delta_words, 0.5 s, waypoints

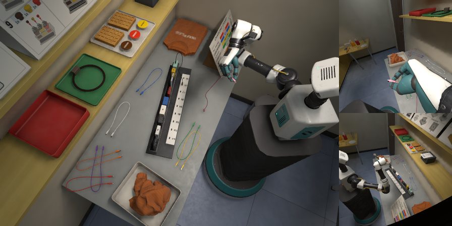R 315 833 608, 34 71 -62, -89 3 -46, 0, tips 17 38 125, 16 55 126, 7 44 66, -10 42 59, -22 40 53. Base. Camera 1352, 2 89 45, 100 -2 0

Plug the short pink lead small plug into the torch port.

R right 17 down 29 away 79 tipaway 6 ccw 2 tipright 3 open 1t501506498i501494498m500500500r500500500l500500500 B500500500
